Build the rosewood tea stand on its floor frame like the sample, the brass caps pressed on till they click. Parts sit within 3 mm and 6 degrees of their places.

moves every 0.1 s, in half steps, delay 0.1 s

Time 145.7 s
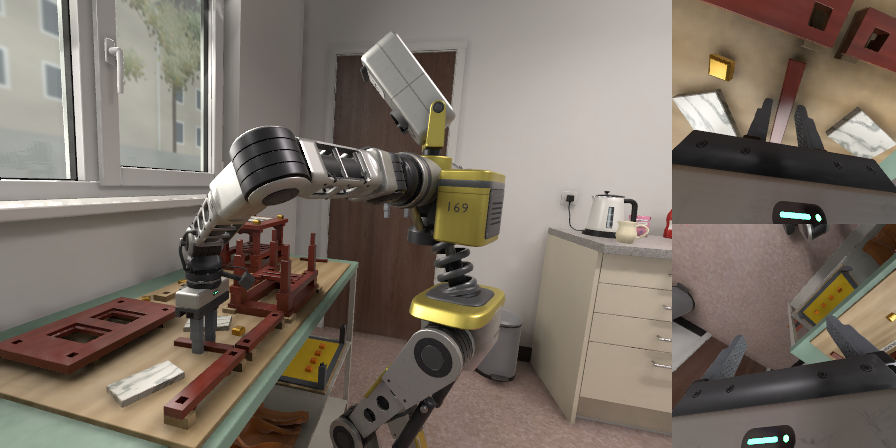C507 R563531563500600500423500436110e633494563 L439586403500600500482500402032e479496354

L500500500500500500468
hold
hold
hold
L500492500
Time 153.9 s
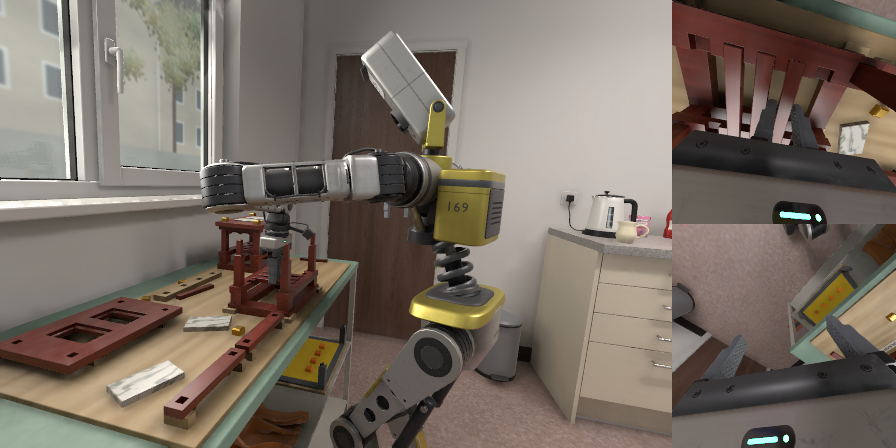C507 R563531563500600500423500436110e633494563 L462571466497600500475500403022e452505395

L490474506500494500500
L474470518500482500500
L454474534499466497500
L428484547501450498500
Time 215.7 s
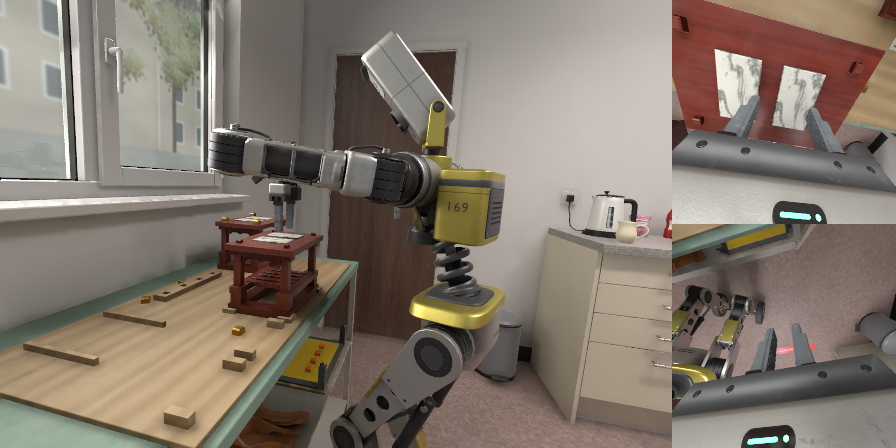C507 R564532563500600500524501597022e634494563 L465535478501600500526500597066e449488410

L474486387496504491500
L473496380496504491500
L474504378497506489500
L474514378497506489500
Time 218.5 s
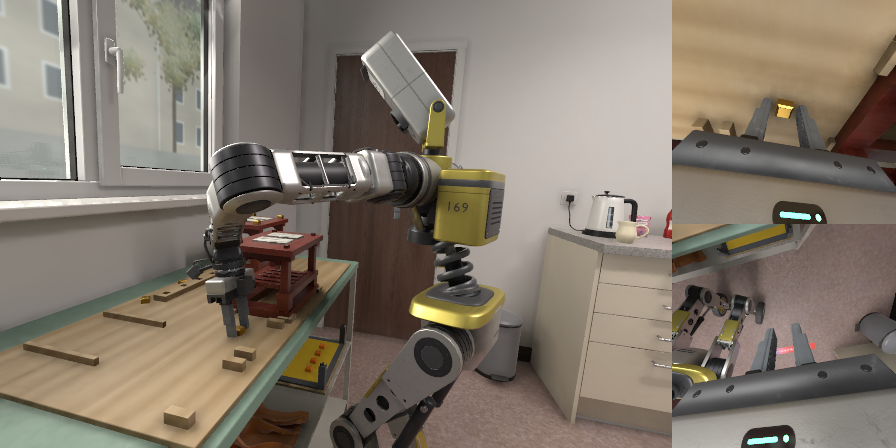C507 R564532563500600500524501597022e634494563 L451586420516599495533499594036e469501363

hold
L500500500500500500465
hold
hold
hold
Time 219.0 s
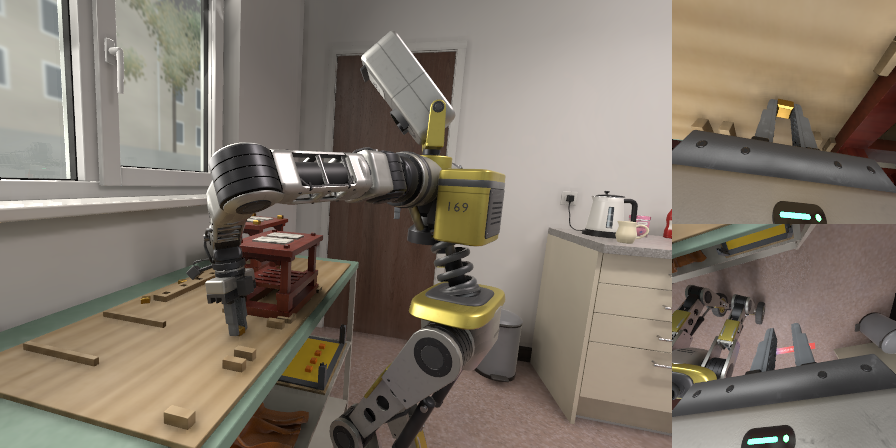C507 R564532563500600500524501597022e634494563 L451586420516599495533499594020e469501363

L500492500
L500476500
L500452500
L500428500
L503410499
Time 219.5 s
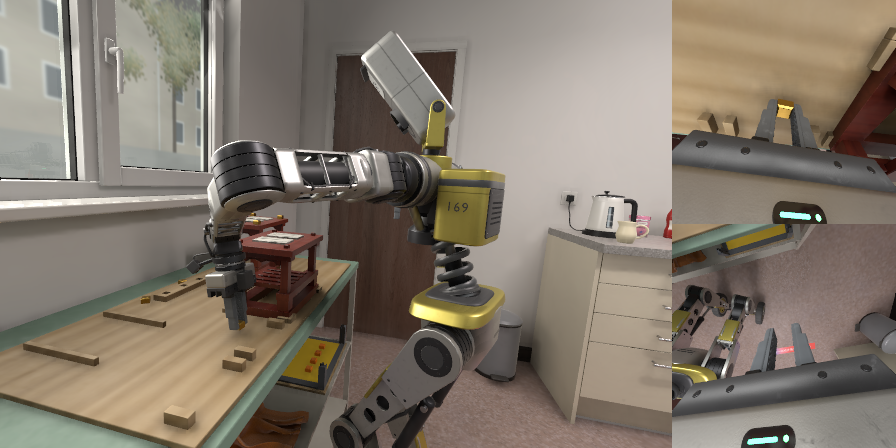C507 R564532563500600500524501597022e634494563 L451581420516599495533499594020e470499362

L504398500
L521394503
L546394507500498500500
L567398519498494499500
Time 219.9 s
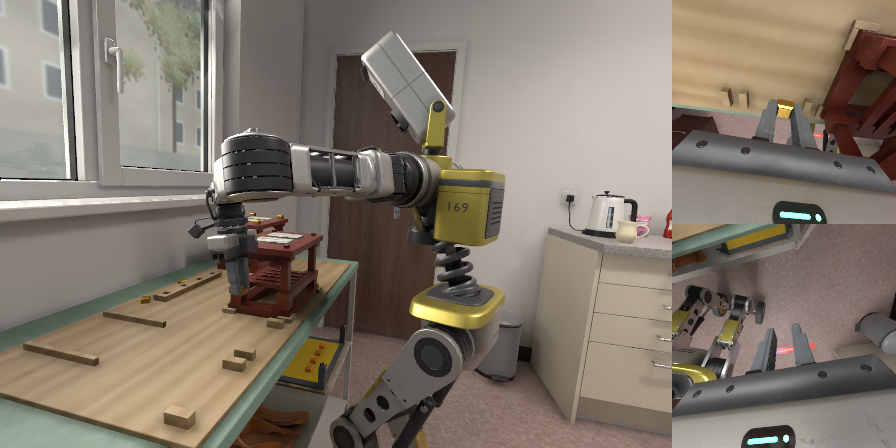C507 R564532563500600500524501597022e634494563 L453560420516599495533499594020e475497358

L579406535498494499500
L575420555499494497500
L558436576499492497500
L537458585e429492577
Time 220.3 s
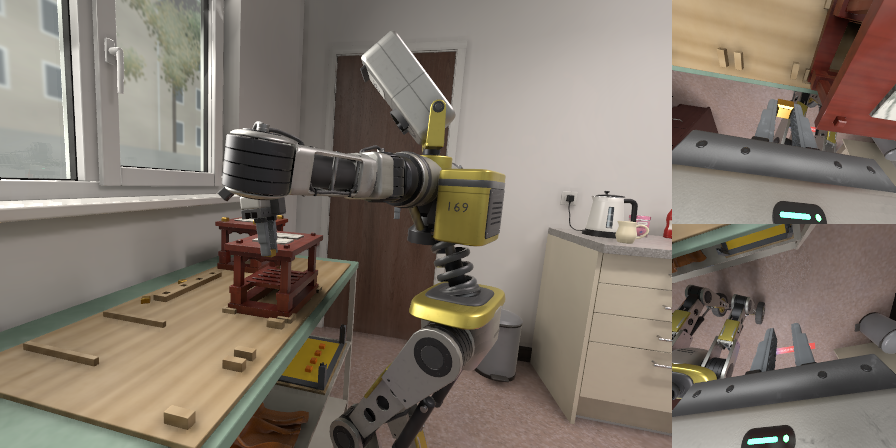C507 R564532563500600500524500597022e634494563 L468540427516599495530500596020e473495359

L519482581500496500500e438490578
L507502561500496500500
L501516535
L499518513
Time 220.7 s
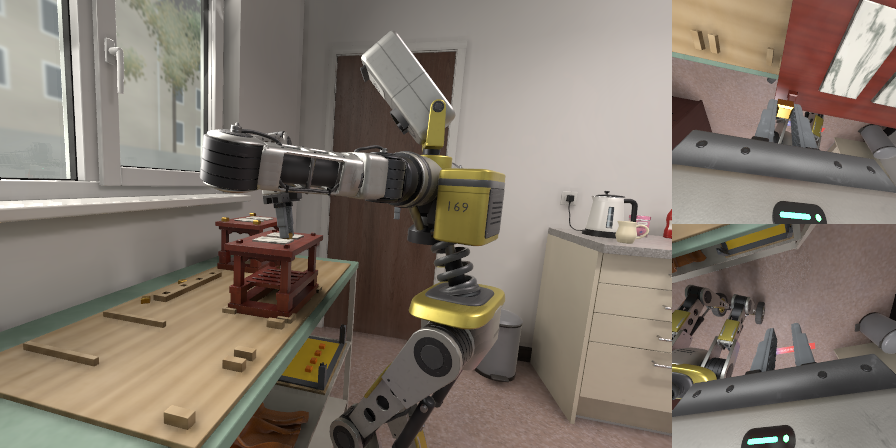C507 R564532563500600500524501597022e634494563 L473535442516599495526501597020e460494374

hold
hold
L500500500
hold
L498502499
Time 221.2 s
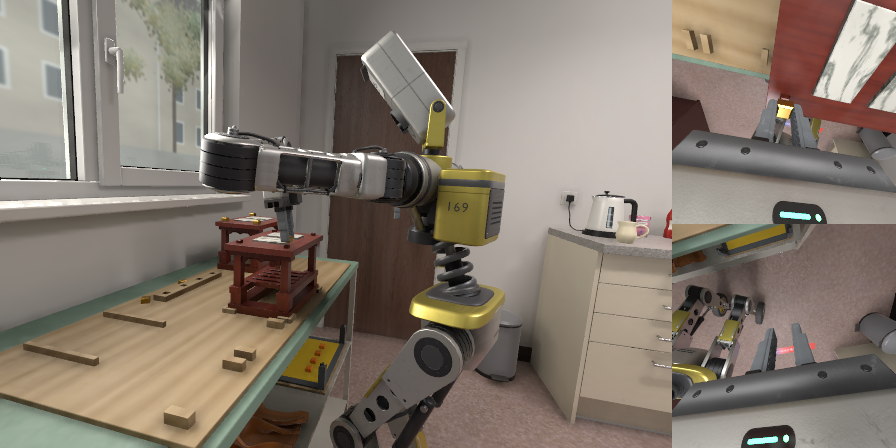C507 R564532563500600500524500597022e634494563 L473537444516599495526500597020e460495376

L498506499501498498500
L498510499
L500510500
L500510500
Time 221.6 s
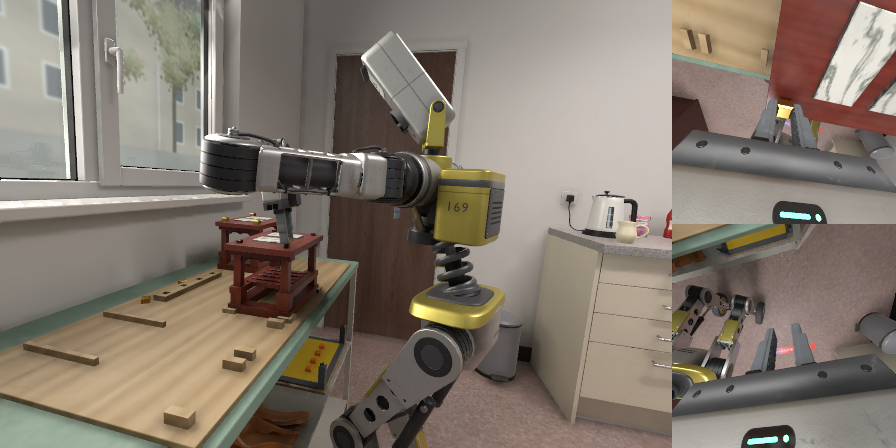C507 R564532563500600500524501597022e634494563 L473538444517598496525500597020e460495375

L500510500
L500512500
L500516500
L501518498
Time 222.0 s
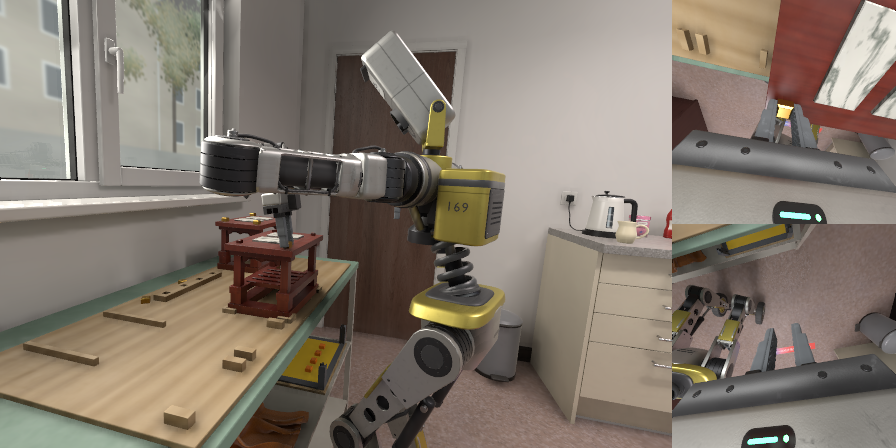C507 R564532563500600500524501597022e634494563 L473540444517599496525500597020e460496375

L503526499
L503532499
L501532498
L501532498
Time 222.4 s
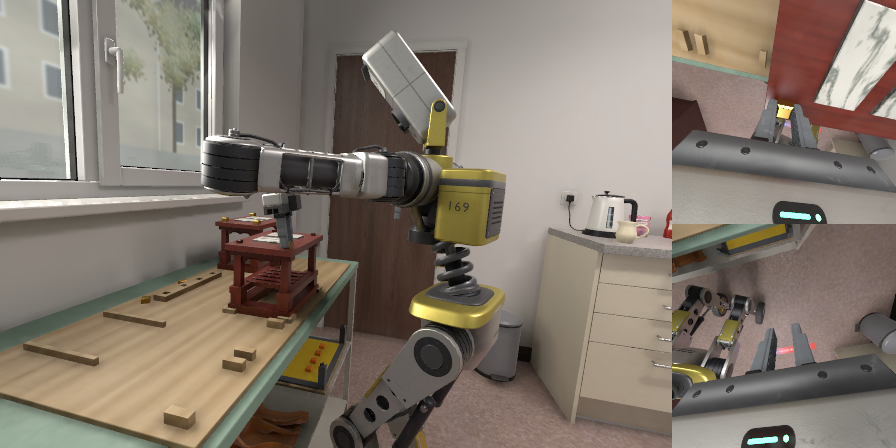C507 R564532563499600500524501597022e634494563 L473541444516599496525499597021e460496375

hold
L501524498
L501514498
L501504498
L500496500
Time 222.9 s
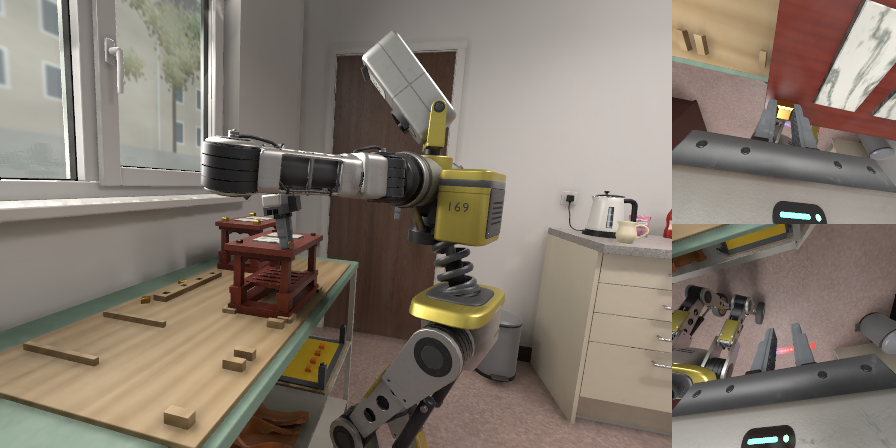C507 R564532563499600500524501597022e634494563 L473541444517599496525499597020e460496375

L500494500
hold
hold
L498494499
hold
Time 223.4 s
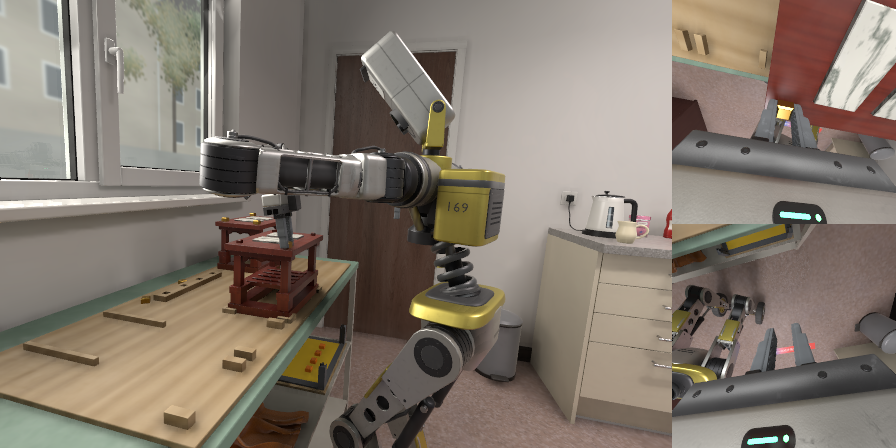C507 R564532563500600500524500597022e634494563 L473541444517599496525499597020e460496375

L500494500500500500510
L500496500499500502505
hold
hold
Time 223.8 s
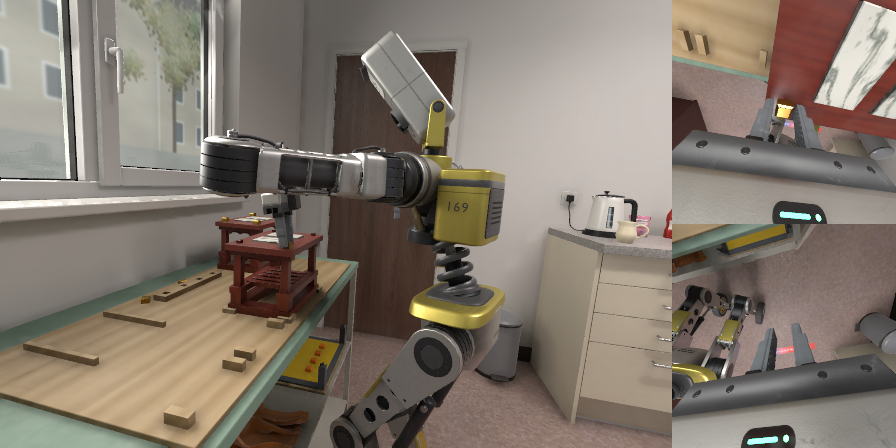C507 R564532563500600500524501597022e634494563 L473540444516599496525500597025e460496375

L500494500
L500482504
L494468524500496500500
L483458550501490503500
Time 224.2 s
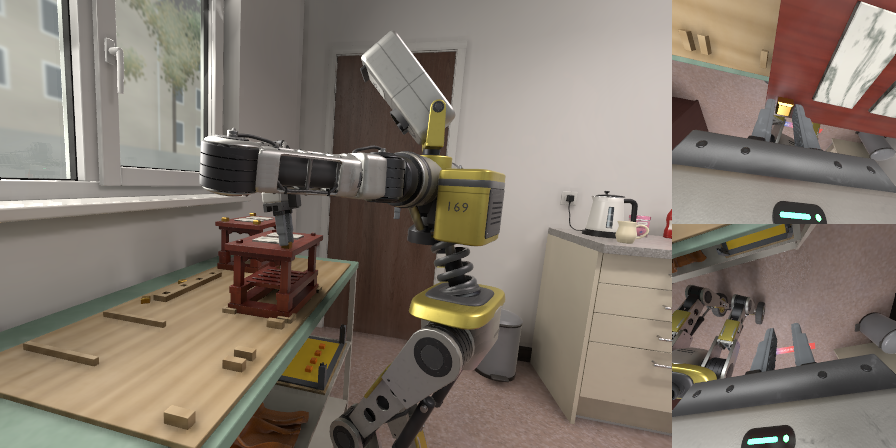C507 R564532563500600500524500597022e634494563 L473538444516599496525500597025e460495376

L470456579501484507500e462478580
L460462604499480511500e458476607
L456470620499476511500e464476617
L455480626500474512500e476478622
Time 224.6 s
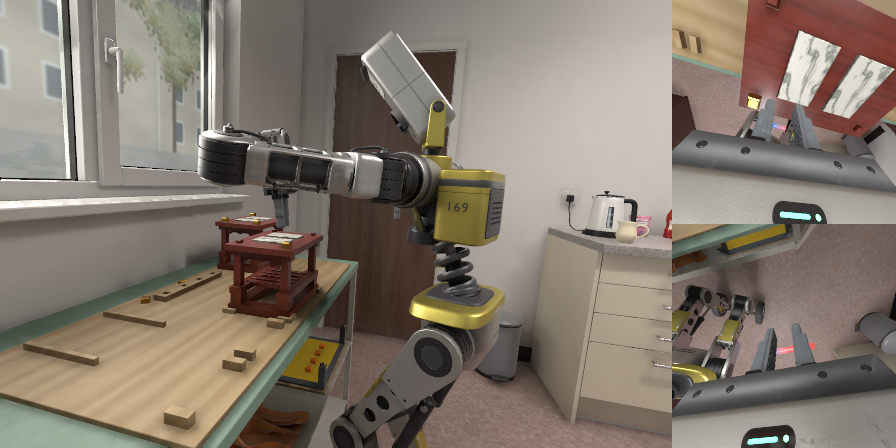C507 R564532563500600500524500597022e634494563 L467530460512599497515501599025e452492392

L453488625500476512500e487482618
L455498622502476513500e497486613
L459508610503478511500e504492596
L466516591502482508500e508498580
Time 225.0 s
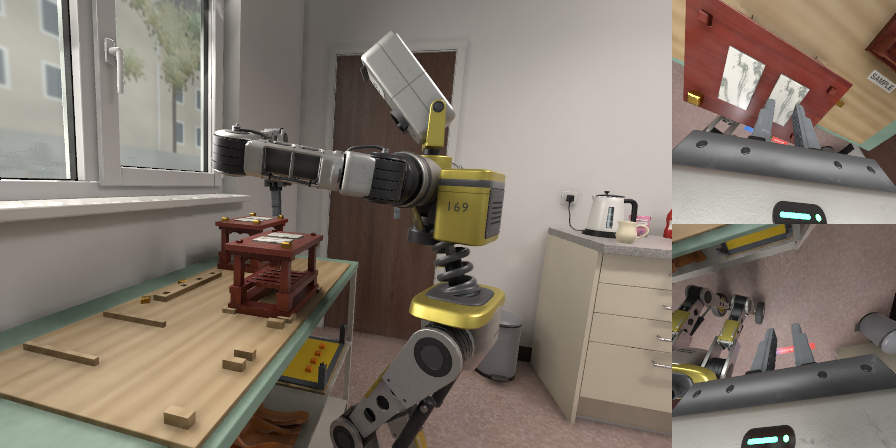C507 R564532563500600500524500597022e634494563 L458526486505600498496502600025e449487417

L474522563502488505500
L484526537502494505500
L493520517503496504500
L497510505
